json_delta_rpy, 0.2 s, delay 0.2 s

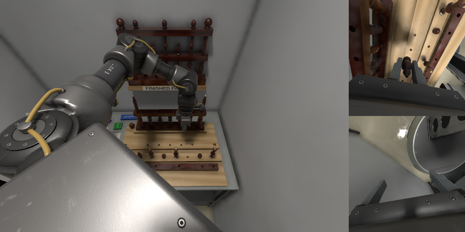R 10 -298 622, 1 2 -100, 1 100 2, 110. L 499 295 977, 0 0 -100, -77 -64 0, 25. Base. Head 39 50. Camera 110 49 1609, 50 41 -77, 63 -78 0

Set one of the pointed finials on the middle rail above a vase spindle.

{"left": {"position": {"x": 28.2, "y": 29.1, "z": 14.4}, "grip": 0.00}}
